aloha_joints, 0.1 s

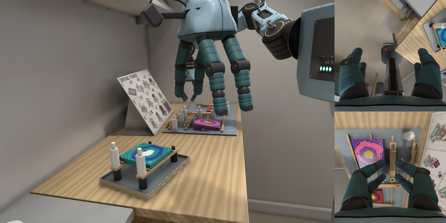R joints 44 127 -72 102 113 -65 11, 225 -615 148, 1 1 -100, 81 -59 0, 20, tips 18 -18 131, 19 18 131, -19 18 131, -19 -18 131. L joints 107 17 -87 76 -76 101 -29, 498 40 303, 0 0 -100, 0 -100 0, 112, tips 19 66 131, 19 -66 131, -19 -66 131, -19 66 131. Torso joints 710. Base. Camera 667 341 372, -31 -91 -26, -94 34 -6
[1.869, 0.295, -1.527, 1.330, -1.320, 1.763, -0.505, 1.00, 0.019, 0.066, 0.131, 0.019, -0.066, 0.131, -0.019, -0.066, 0.131, -0.019, 0.066, 0.131, 0.772, 2.211, -1.259, 1.786, 1.972, -1.135, 0.187, 0.17, 0.018, -0.018, 0.131, 0.019, 0.018, 0.131, -0.019, 0.018, 0.131, -0.019, -0.018, 0.131, 0.710, 0.000, 0.000, 0.000]

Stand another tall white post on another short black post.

[1.869, 0.294, -1.527, 1.329, -1.321, 1.763, -0.505, 1.00, 0.019, 0.066, 0.131, 0.019, -0.066, 0.131, -0.019, -0.066, 0.131, -0.019, 0.066, 0.131, 0.841, 2.248, -1.445, 1.631, 2.025, -1.106, -0.069, 0.18, 0.018, -0.018, 0.131, 0.019, 0.018, 0.131, -0.019, 0.018, 0.131, -0.019, -0.018, 0.131, 0.710, 0.000, 0.000, 0.000]
